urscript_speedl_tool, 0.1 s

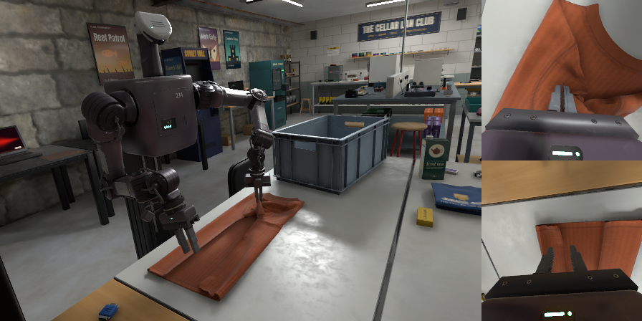R -183 475 716, 26 95 -17, -80 31 50, 32. L 39 555 1173, 1 100 0, 100 -1 -7, 5. Base. Camera 589, -2 30 96, 100 8 0

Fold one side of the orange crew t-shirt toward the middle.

speedl(in_tool([0.000, 0.000, 0.000, 0.00, 0.00, 0.00]), a=5) # right
rq_move(181) # right
speedl(in_tool([-0.015, 0.023, -0.040, 0.01, -0.01, 0.09]), a=5) # left
rq_move(241) # left
set_base([0.000, 0.000, 0.00])
